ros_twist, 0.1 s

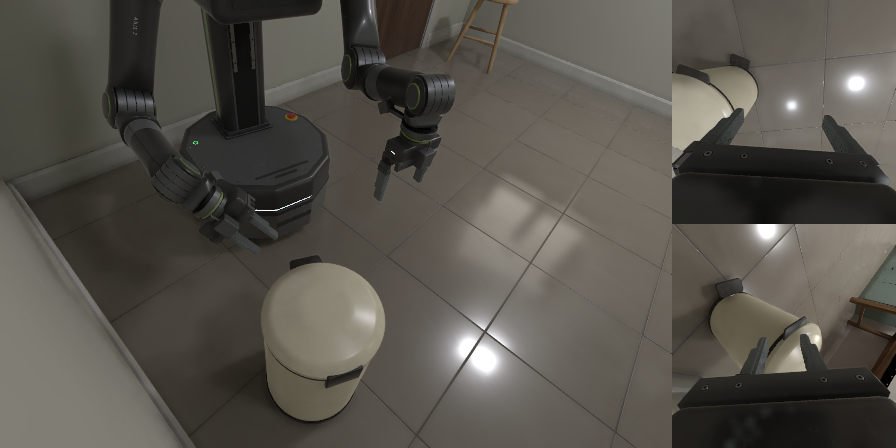R 512 -247 406, 45 55 -70, 18 71 68, 44. L 598 41 511, 0 0 -100, 0 100 0, 110. Camera 936 -452 992, -48 47 -74, 59 80 12

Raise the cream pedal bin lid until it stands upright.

right_twist: {linear: {x: 0.017, y: 0.064, z: -0.031}, angular: {x: 0.34, y: -0.18, z: -0.23}}
right_gripper: {position: 0.044}
left_twist: {linear: {x: 0.000, y: 0.000, z: 0.000}, angular: {x: 0.00, y: 0.00, z: 0.00}}
left_gripper: {position: 0.110}
